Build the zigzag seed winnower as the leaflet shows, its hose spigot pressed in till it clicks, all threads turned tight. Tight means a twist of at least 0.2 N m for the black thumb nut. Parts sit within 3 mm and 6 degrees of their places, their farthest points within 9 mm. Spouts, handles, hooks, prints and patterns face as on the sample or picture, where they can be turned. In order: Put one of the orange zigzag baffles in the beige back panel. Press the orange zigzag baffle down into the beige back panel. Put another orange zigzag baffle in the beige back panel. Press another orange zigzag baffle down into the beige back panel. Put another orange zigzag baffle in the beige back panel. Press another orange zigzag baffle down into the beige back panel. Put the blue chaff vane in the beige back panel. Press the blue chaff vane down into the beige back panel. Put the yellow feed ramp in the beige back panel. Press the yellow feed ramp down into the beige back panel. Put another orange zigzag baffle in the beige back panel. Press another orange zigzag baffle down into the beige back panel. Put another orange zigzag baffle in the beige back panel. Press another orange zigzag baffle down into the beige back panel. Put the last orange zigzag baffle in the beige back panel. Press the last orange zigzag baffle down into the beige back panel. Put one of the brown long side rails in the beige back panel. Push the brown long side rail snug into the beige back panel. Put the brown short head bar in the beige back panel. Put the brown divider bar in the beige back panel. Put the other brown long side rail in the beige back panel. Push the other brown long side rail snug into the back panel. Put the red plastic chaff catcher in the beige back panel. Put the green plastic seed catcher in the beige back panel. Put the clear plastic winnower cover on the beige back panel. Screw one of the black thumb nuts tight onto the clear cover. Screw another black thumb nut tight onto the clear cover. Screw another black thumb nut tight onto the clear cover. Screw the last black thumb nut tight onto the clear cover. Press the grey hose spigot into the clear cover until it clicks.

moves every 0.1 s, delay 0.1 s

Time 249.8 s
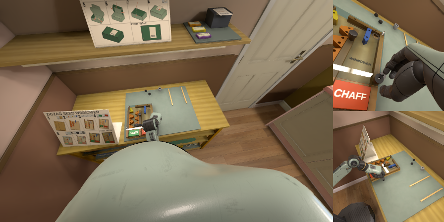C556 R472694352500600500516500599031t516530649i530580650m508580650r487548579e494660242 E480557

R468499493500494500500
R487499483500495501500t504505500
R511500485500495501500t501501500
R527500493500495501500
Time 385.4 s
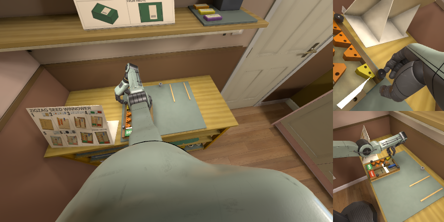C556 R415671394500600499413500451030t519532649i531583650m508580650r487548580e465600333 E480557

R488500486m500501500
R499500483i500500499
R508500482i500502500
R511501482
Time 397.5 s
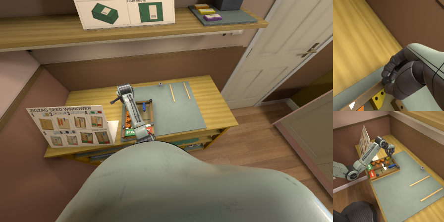C556 R416671387500600500442500581012t510540648i532569649m508573650r487552568e471645293 E480557

R502500503501502500500t499500500i500501500m500501500
R502500502500503500500t500499500
Rm500501500
Rt500500499i500500499m500502500
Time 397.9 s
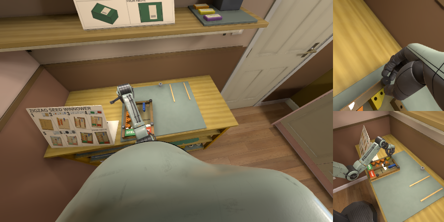C556 R416671388500600500444500583016t510537648i532571649m508574650r487552568e471645293 E480557

Rt500497499i500503499m500504500
Rt505492500i500509500m500508500r500498505
Rt508491501i499512501m500508500r500497508
Rt507495501i499508501m500504500r500497508
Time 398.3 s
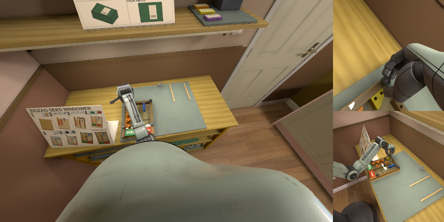C556 R416671388500600500444500583031t514531648i532580649m508582650r487550572e471645293 E480557

Rt505499501i499503501r500499506
R500499499r500500504
Ri499499500r500500503
R500499499
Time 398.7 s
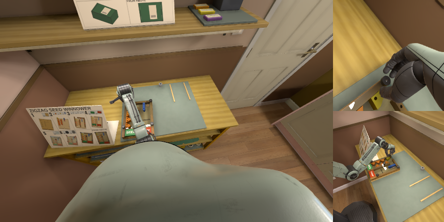C556 R416671388500600500444500583034t519530649i531582650m508582650r487549579e471645293 E480557

hold
hold
R500495500t501499500i500502500m500501500
R501489501500501500500t501495500i500505500m500505500
R507487507500504500500t500492500i500508500m500508500
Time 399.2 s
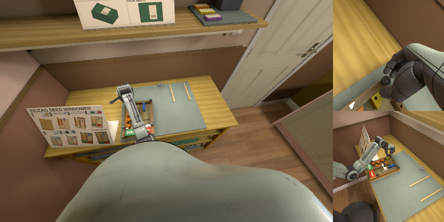C556 R416669388500600500444500583035t519529649i530583650m508583650r487549579e471644294 E480557

R515490513499507501500t500493500i500507500
R526494522499512502500
R536498531499516502500
R540500536499519502500
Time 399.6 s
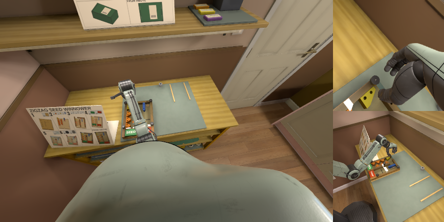C556 R425666395498600499457500590050t519522649i531591650m508590650r487549579e473642298 E480557

R542500537499520503500
R543500537500520503500
R543500537500520502500
R543499537500520502500
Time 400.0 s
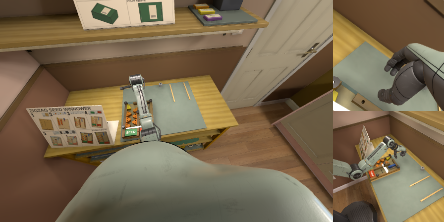C556 R443666411493600498486501599050t519522649i531591650m508590650r487549579e478638306 E480557

R543500537501521503500
R543500537501521503500
R543500538501520502500
R543499538502520502500
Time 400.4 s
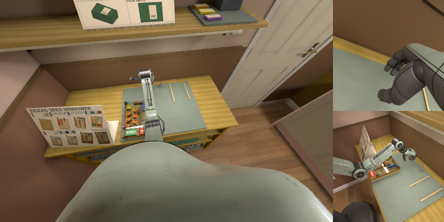C556 R462666428488599501517501599050t519522649i531591650m508591650r487549579e483630316 E480557

R542501536502520502500
R538506533502519502500
R533512529502517502500
R524514521502512501500
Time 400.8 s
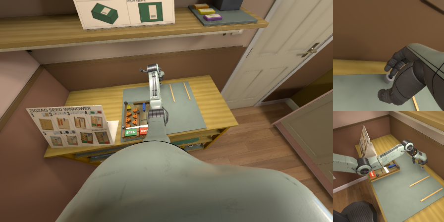C556 R480668443485599506544501590050t519522649i531591650m508591650r487549579e487619326 E480557

R514512513502507500500
R506508505
hold
hold
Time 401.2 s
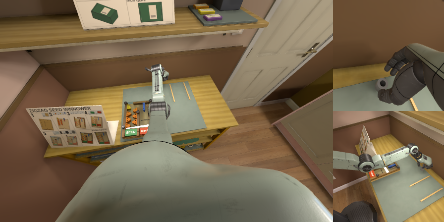C556 R485672448484598509552501585050t519522649i531591650m508591650r487549579e488615329 E480557

R499500500
R500501500500501500500t500503500i500498500m500499500
R499508500500504500500t500506500i500495500m500495500
R499514500500506499500
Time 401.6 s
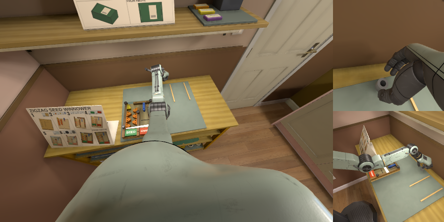C556 R485672448485598509554500584048t519523649i530590650m508590650r487549579e487615329 E480557

R499516500t500505500i500495500m500495500
R500514500500501500500t500504500i500495500m500495500
R500510500i500495500m500495500
R500505500t500504500i500495500m500495500
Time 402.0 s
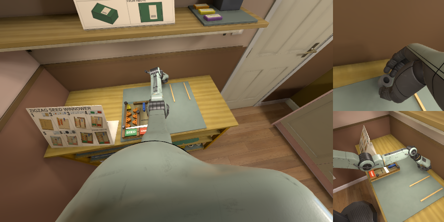C556 R485679448486599510557500582035t520529649i530583650m508583650r487549579e487614330 E480557

R500502500t500504500i500495500m500495500
Rt500504500i500495500m500495500
Rt500504500i500495500m500495500
Rt500499500i500501500m500495500
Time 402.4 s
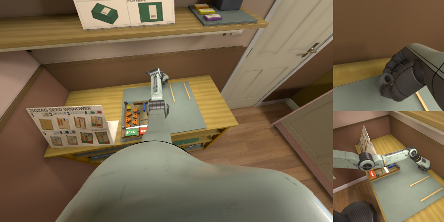C556 R485680448486598510557500582027t520532649i531578650m508577650r487549579e487614330 E480557

Rt500504499i500498499m500499499
Rt500509498i499496499m500498499r500500498
Rm500499499r500500496
Rt501509498m500497499
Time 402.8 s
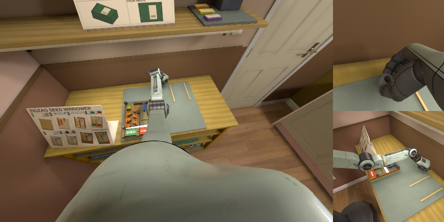C556 R485680448486598510557500582025t519533649i531578650m508576650r487549578e487614330 E480557

Rt501509498i500495499r500500496
Rr500500497
Rr500500497
Rr500501497
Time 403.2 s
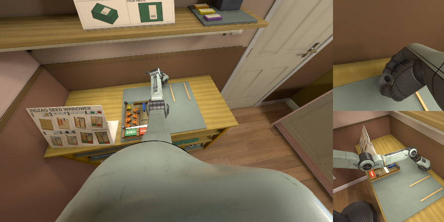C556 R485680448486598510557500582024t520534649i531578650m508576650r487549574e486614330 E480557

hold
R500499500r500501497
R500494499
R499488498500499500500r500501497
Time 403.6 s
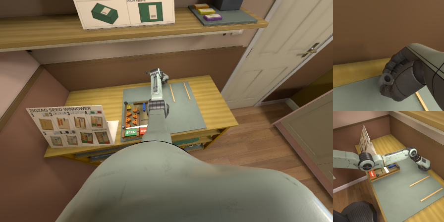C556 R485680448486598510557500582024t520534649i531578650m508576650r487550570e487614330 E480557

R497482493500497500500
R495477487500494500500
R494476484500493500500t501510498i499494498m500496498r499501499
R493478479499490500500t501511497m500495498
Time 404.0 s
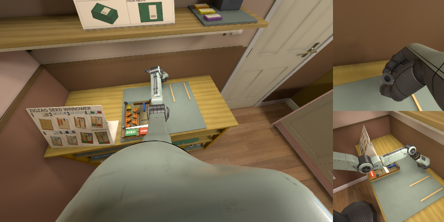C556 R484671444485598510552499585024t520534649i531578650m508576650r487551568e487622324 E480557

R491481474499488500500t501512497i499493498
R490483472499487500500
R488486468499484500500
R485491460499480500500
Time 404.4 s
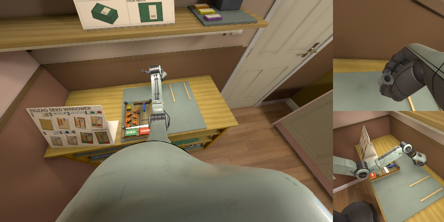C556 R479662433485599507536499593024t520534648i531577650m508576649r486551567e488631315 E480557

R482495452499477501500
R481498448499476501500
R480500446499475501500
R479501446499474500500
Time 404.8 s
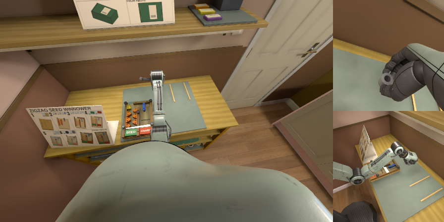C556 R471660412483599501503499600024t520534648i531577650m508576649r486551567e490643301 E480557

R479501448499474500500
R481501452498477501500
R485502460498481501500
R490506474498487501500
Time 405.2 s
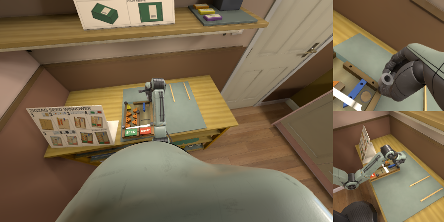C556 R463660390484599496468499595024t520534648i531577650m508576649r486551567e491649291 E480557

R494511486499492501500
R497513494t502511497
R499513498499499500500t501508498i499495499m500497499
R500507500
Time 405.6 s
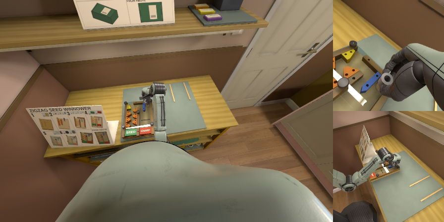C556 R461665384484599493458500591024t520534648i531577650m508576649r486551567e491651287 E480557

hold
hold
hold
R502501499500499502500
R503503498501497503500
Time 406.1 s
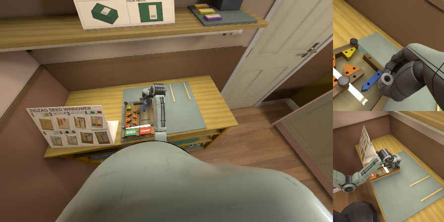C556 R461666384484598493458500591024t520534648i531578650m508576650r486551567e491651287 E480557

R502504499501498502500
R501505500
R500505500
R499505500
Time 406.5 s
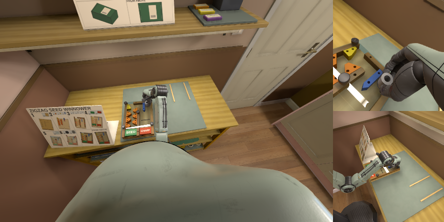C556 R461668384482598493456498590024t520534648i531578650m508576650r486551567e492651285 E480557

R500504500
hold
R500501500
hold
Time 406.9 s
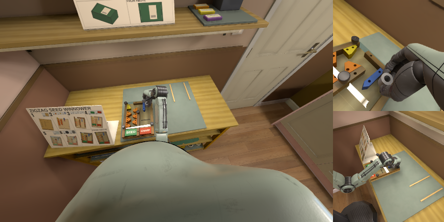C556 R461669384482598493456498590024t520533648i531578650m508576650r486551567e492652285 E480557

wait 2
R500501500t501514497i499492498m500495498r500500501
R500502500t502521494i498488496m499491496
R500505500
R500508500t502524493i498487496m499490496
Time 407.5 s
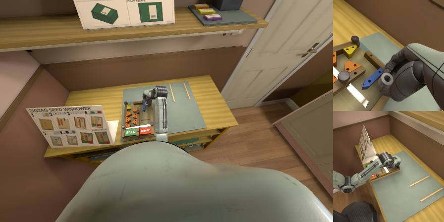C556 R461670384482598494456498590023t520534648i531577650m508575649r486551568e492652285 E480557

R500511500t503527491i498486495m500490496r500500499
R500514500t503530490i498484495m500489496
R500517500t502530489i498485495m500488495
R499519500
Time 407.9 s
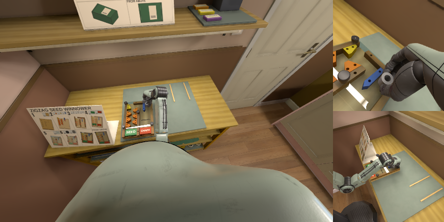C556 R461670385481598495456497590022t521535648i531577649m508574648r486551567e492652285 E480557

R499520500
R499518500
R499513500
R499507500
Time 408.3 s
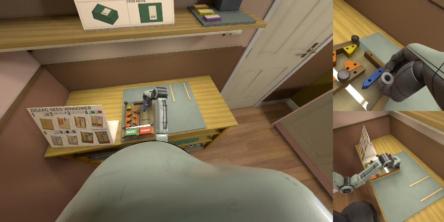C556 R461671385481598495456496590022t521535648i531577649m508574648r486551567e492652285 E480557

R499503500
R499501500
R499500500
hold
